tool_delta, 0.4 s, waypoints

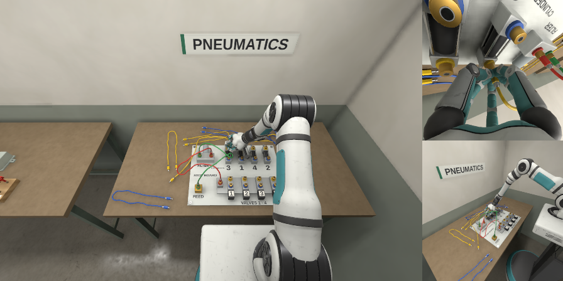R 112 854 668, -51 81 30, -70 -59 39, 8, tips 0 -7 142, 9 -1 144, 10 10 144, -10 11 143, -10 -2 144. Base. Camera 933, 0 77 64, 100 0 0

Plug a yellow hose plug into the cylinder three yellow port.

R499500500500500500496t500508495i485504491m490488492r509489492l515504491 B500500500
